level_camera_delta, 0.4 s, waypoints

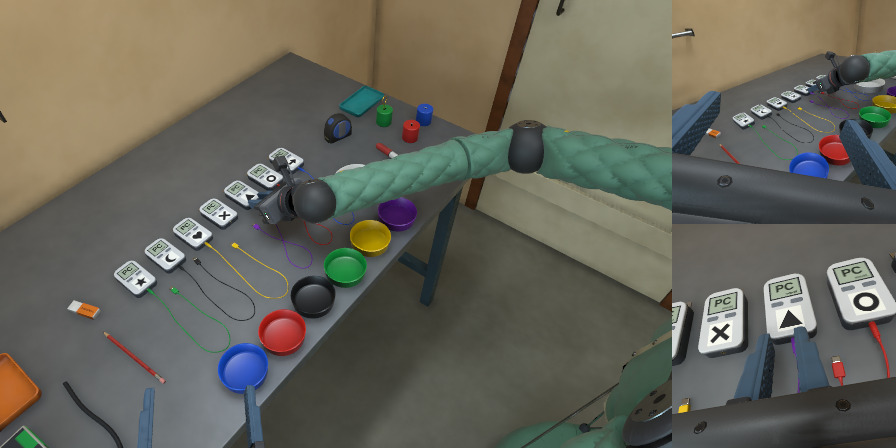R -184 832 792, -66 53 52, 62 0 78, 20. L -170 605 238, -20 7 98, 92 34 17, 110. Camera 869, 0 76 65, 100 1 0

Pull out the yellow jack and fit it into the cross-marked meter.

R423490401501500500501 L499501500500500500500
